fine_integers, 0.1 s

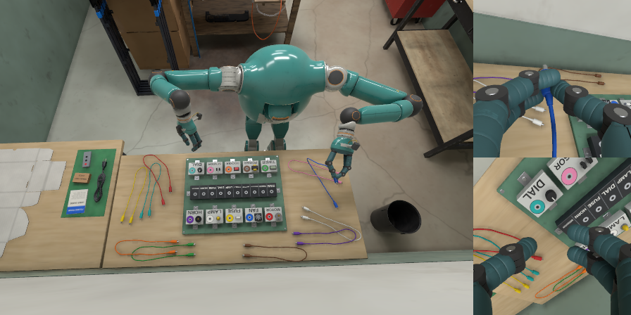R 331 -421 1053, 33 0 -94, 61 77 22, 28, tips 0 -23 145, 12 22 146, -12 22 146. L 513 162 1110, 89 -27 -38, -19 -96 23, 0, tips 0 7 144, 12 -1 144, -12 -15 147. Base. Camera 766 -232 1951, -38 1 -93, 4 100 -1
33136,-42142,105282,9640,26478,1692,2779,0,-2298,14544,1152,2191,14649,-1152,2191,14649,51313,16210,110980,23882,-542,15427,0,0,708,14360,1152,-93,14425,-1151,-1518,14719,0,0,0

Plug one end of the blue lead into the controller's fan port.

33138,-42152,105311,9640,26473,1688,2834,0,-2379,14566,1151,2228,14659,-1151,2228,14659,50426,16341,113438,22704,-749,15202,0,0,8,14060,1151,107,14325,-1151,-418,14319,3,-2,1
